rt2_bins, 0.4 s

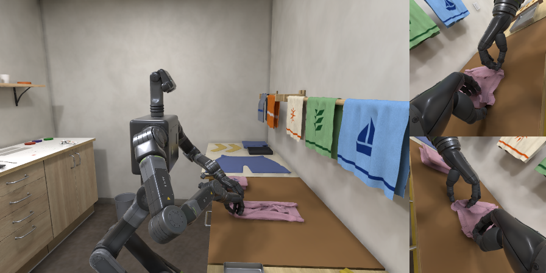R 359 -51 825, 20 17 -96, 72 64 26, 0, tips 16 46 121, 21 54 124, 4 58 125, -13 53 122, -28 55 110. L 366 69 825, 26 -25 -93, -68 64 -36, 43, tips 15 -18 124, 21 -76 125, 4 -77 125, -13 -77 122, -28 -79 109. Base. Camera 287 -1149 1390, -6 98 -18, 100 6 -1

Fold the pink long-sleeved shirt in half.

0 128 128 128 128 128 128 255 128 128 128 128 128 128 128 128 128 128 128 128 128 128 128 128 128 128 128 128 128 142 128 126 128 128 129 128 128 128 128 128 132 128 128 131 128 128 128 128
